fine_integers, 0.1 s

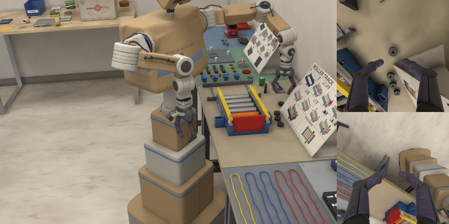R 342 -327 186, 0 0 -100, -98 18 0, 27, tips 0 -22 146, 0 21 147. L 409 430 87, 0 0 -100, 93 36 0, 42, tips 0 30 146, 0 -29 147. Base. Camera 1089 -1250 995, -58 64 -50, 76 64 -5
34177,-32672,18558,-20084,24140,0,2715,0,-2225,14580,0,2149,14672,40893,43043,8709,17726,25933,-60,4247,0,2982,14579,0,-2925,14669,0,0,0

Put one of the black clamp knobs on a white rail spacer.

34176,-32668,18561,-20076,24132,10,2725,0,-2245,14616,0,2153,14673,40816,43068,8062,17726,25933,-65,4289,0,3009,14585,0,-2963,14676,-5,3,0
